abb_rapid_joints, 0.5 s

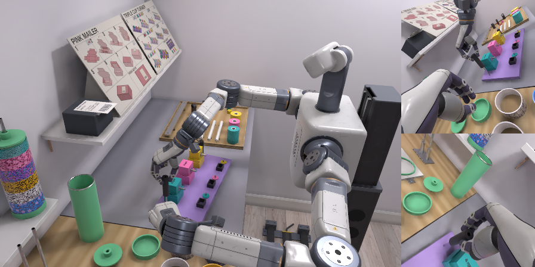R joints 96 -5 -89 76 62 -73 66, 567 196 157, 1 3 -100, 93 36 2, 14, tips 14 31 124, 24 59 126, 6 59 125, -10 43 56, -22 42 51. L joints 36 87 -29 90 137 -68 -66, 490 424 172, 17 -29 -94, -47 81 -34, 5, tips 15 -37 124, 24 -57 125, 6 -56 126, -10 -40 66, -22 -39 60. Torso joints 578. Base. Camera 290 1060 861, 15 -85 -50, -98 -18 1
T_ROB_R: MoveAbsJ [96.2,-5.1,-88.7,76.2,62.2,-72.9,65.6], vmax, fine, tool0;
T_ROB_R: g_MoveTo 13.9;
T_ROB_R: Set_thumb [14.2,30.6,124.0];
T_ROB_R: Set_index [23.6,59.4,125.8];
T_ROB_R: Set_middle [5.7,59.5,124.9];
T_ROB_R: Set_ring [-10.1,43.4,55.8];
T_ROB_R: Set_little [-22.0,42.0,50.7];
T_ROB_L: MoveAbsJ [35.9,86.7,-29.5,90.2,137.5,-67.8,-65.8], vmax, fine, tool0;
T_ROB_L: g_MoveTo 4.6;
T_ROB_L: Set_thumb [14.7,-36.8,124.2];
T_ROB_L: Set_index [23.7,-56.7,125.4];
T_ROB_L: Set_middle [6.4,-56.1,125.7];
T_ROB_L: Set_ring [-9.7,-40.5,66.2];
T_ROB_L: Set_little [-21.6,-39.2,59.9];
Set_torso [577.9];
Set_base [0.0,0.0,0.0];

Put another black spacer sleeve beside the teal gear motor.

T_ROB_R: MoveAbsJ [91.1,-5.1,-93.7,76.9,56.9,-68.5,69.3], vmax, fine, tool0;
T_ROB_R: g_MoveTo 0.0;
T_ROB_R: Set_thumb [15.8,44.3,120.0];
T_ROB_R: Set_index [22.5,51.2,123.3];
T_ROB_R: Set_middle [6.4,55.0,123.4];
T_ROB_R: Set_ring [-10.2,43.0,55.9];
T_ROB_R: Set_little [-21.3,41.3,51.2];
T_ROB_L: MoveAbsJ [36.0,86.7,-29.4,90.2,137.5,-67.9,-65.7], vmax, fine, tool0;
T_ROB_L: Set_thumb [14.6,-36.8,124.2];
T_ROB_L: Set_index [23.7,-56.8,125.4];
T_ROB_L: Set_middle [5.9,-56.3,125.5];
T_ROB_L: Set_ring [-9.7,-40.8,66.3];
T_ROB_L: Set_little [-21.4,-39.3,60.0];
Set_torso [576.9];
